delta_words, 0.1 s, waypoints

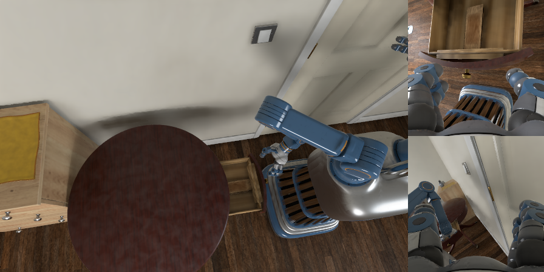R 761 705 618, -97 7 24, 25 43 87, 115, tips 0 -72 116, 15 70 117, -15 70 117. L 317 1119 289, -48 78 -40, -27 31 91, 88, tips 0 55 116, 15 -55 118, -15 -55 118. Camera 1890, 0 93 36, 100 0 0

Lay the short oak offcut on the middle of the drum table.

R up 1 tipaway 0 L left 65 up 2 near 28 tipaway 7 ccw 1 tipright 3 close 10t500498500i500502500m500502500
